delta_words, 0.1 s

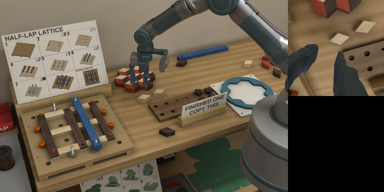R 20 952 1352, -1 100 3, 99 1 -15, 37. Base. Camera 1077, 1 60 80, 100 -2 0

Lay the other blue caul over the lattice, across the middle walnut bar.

R right 39 away 54 cw 7 B500500500
